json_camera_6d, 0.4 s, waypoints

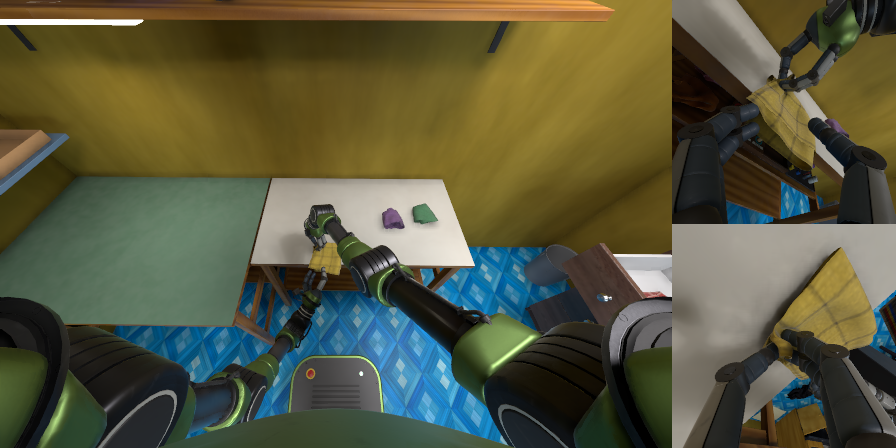R -80 99 1009, 10 73 68, 74 40 -54, 0, tips 0 -6 146, 12 5 148, -12 5 147. L -79 205 943, 13 -75 65, 71 -39 -59, 54, tips 0 36 146, 12 -35 146, -12 -35 146. Base. Head 0 54. Camera 907, 0 -58 -81
{"right": {"position": [-0.080, 0.099, 1.009], "rotation": [0.667, -0.553, 0.499, 0.738, 0.405, -0.539], "gripper": 0.000, "thumb": [0.000, -0.006, 0.146], "index": [0.012, 0.005, 0.148], "middle": [-0.012, 0.005, 0.147]}, "left": {"position": [-0.079, 0.205, 0.943], "rotation": [-0.695, -0.536, -0.480, 0.707, -0.388, -0.591], "gripper": 0.054, "thumb": [0.000, 0.036, 0.146], "index": [0.012, -0.035, 0.146], "middle": [-0.012, -0.035, 0.146]}, "base": [0.000, 0.000, 0.000], "head": [-0.001, 0.948]}

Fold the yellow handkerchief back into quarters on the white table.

{"right": {"position": [-0.080, 0.099, 1.009], "rotation": [0.667, -0.553, 0.499, 0.738, 0.405, -0.539], "gripper": 0.000, "thumb": [0.000, 0.007, 0.140], "index": [0.012, -0.006, 0.143], "middle": [-0.012, -0.004, 0.143]}, "left": {"position": [-0.084, 0.225, 0.930], "rotation": [-0.695, -0.535, -0.481, 0.707, -0.388, -0.592], "gripper": 0.054, "thumb": [0.000, 0.037, 0.145], "index": [0.012, -0.036, 0.146], "middle": [-0.012, -0.035, 0.146]}, "base": [0.000, 0.000, 0.000], "head": [-0.001, 0.949]}
